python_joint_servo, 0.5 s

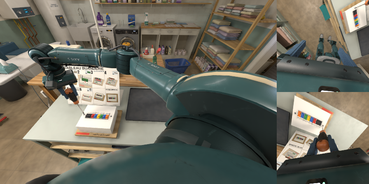R joints 86 12 -81 61 -97 95 -120, 573 -62 269, 1 1 -100, 20 98 1, 32. L joints 121 45 -86 115 -58 104 -105, 341 161 462, 0 1 -100, 0 -100 -1, 109. Torso joints 494. Base. Head -45 44. Camera 87 -58 625, 51 -51 -70, -71 -71 0
right.servo_j([1.505, 0.207, -1.413, 1.058, -1.698, 1.654, -2.096])
right.gripper.move(0.032)
left.servo_j([2.113, 0.786, -1.497, 2.009, -1.017, 1.811, -1.836])
left.gripper.move(0.109)
torso.move(0.494)
base.move(0.000, 0.000, 0.000)
head.move(-0.787, 0.772)

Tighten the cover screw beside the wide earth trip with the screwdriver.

right.servo_j([1.516, 0.202, -1.434, 1.051, -1.678, 1.642, -2.718])
right.gripper.move(0.000)
